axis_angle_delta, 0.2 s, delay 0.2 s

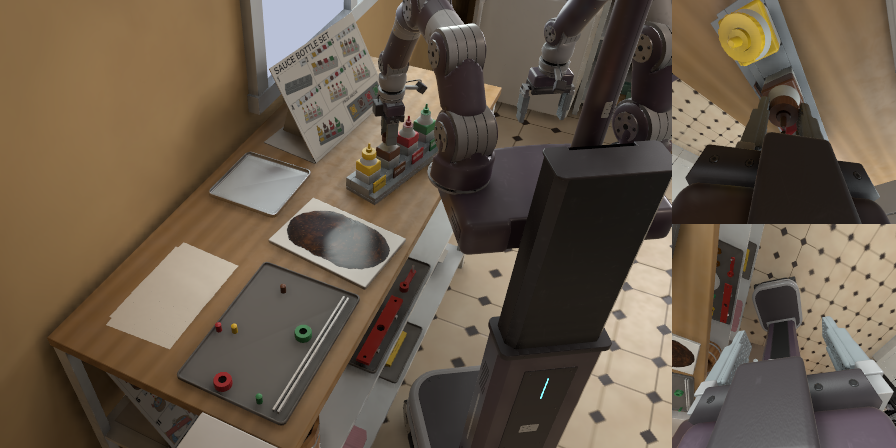R 335 -101 262, 0 0 -100, 0 -100 0, 94. L 467 253 132, 1 -1 -100, 99 11 1, 37. Base. Camera -969 576 1165, 73 -9 -68, -12 -99 0

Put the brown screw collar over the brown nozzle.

right position: 0.0 0.0 0.0; rotation: -0.55 -0.84 0.02 0.1
left position: 0.0 0.0 -0.2; rotation: 0.00 -0.01 -1.00 50.6; gripper: 0.0
base: 0.0 0.0 0.0
